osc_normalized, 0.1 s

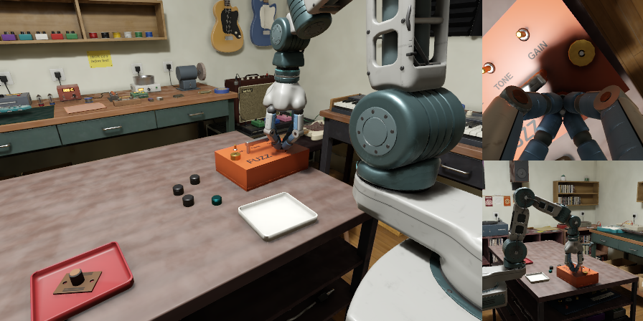R 548 -64 967, 6 0 -100, -99 -10 -6, 9, tips 0 -13 157, 14 0 158, 0 14 157, -14 0 158. Base. Camera 29 404 1222, 77 -50 -41, -55 -83 -3

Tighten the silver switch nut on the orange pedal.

[0.000, -0.003, 0.010, -0.006, -0.007, 0.078, 0.83, 0.000, 0.000, 0.000, 0.000, 0.000, 0.000, 0.000, 0.000, 0.000, 0.000, 0.000, 0.000, 0.000, 0.000, 0.000]
